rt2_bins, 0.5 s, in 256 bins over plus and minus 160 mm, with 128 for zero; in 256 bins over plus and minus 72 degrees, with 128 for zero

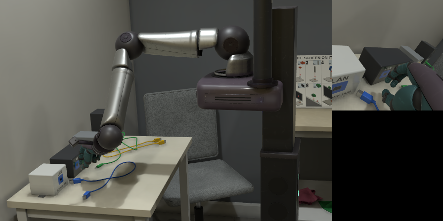R 544 198 57, 37 -10 -92, 62 -71 33, 17, tips 18 52 119, 21 84 126, 4 84 125, -9 33 68, -20 33 62. Base. Camera -227 1430 615, 34 -91 -25, -94 -33 -5

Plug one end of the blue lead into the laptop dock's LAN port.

0 140 140 96 128 128 121 212 128 128 128 128 128 128 128 128 128 128 128 128 128 128 128 128 128 128
